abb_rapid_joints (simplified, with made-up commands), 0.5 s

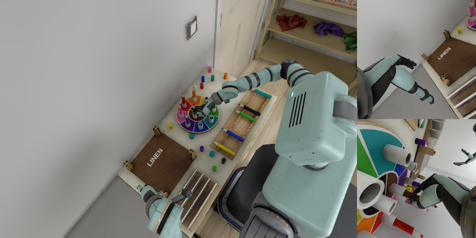R joints 46 60 -47 115 -125 26 106, 539 -104 822, 82 23 -53, -26 97 2, 4, tips 13 28 104, 13 52 105, 6 38 53. L joints -1 94 39 138 112 -96 80, 397 329 1006, 0 0 -100, -100 0 0, 81, tips 13 10 103, 18 -89 104, 3 -90 105. Torso joints 167. Base. Camera 223 294 1684, 37 -32 -87, -80 -59 -12
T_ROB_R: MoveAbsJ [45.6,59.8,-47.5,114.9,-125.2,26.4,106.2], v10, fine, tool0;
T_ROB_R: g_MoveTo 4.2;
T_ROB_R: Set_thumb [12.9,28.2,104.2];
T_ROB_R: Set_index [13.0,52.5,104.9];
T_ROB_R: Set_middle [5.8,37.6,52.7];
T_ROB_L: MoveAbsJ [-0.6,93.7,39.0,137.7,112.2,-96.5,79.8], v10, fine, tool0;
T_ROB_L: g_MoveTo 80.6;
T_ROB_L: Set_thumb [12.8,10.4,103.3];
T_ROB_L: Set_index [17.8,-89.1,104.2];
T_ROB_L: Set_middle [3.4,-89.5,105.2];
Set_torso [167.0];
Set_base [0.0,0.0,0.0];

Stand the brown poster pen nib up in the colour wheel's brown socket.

T_ROB_R: MoveAbsJ [44.5,60.8,-46.8,116.8,-126.7,26.7,107.7], v20, fine, tool0;
T_ROB_R: g_MoveTo 8.2;
T_ROB_R: Set_thumb [13.3,25.0,104.5];
T_ROB_R: Set_index [13.1,55.2,105.3];
T_ROB_R: Set_middle [5.7,37.1,53.4];
Set_base [-0.1,0.0,0.0];
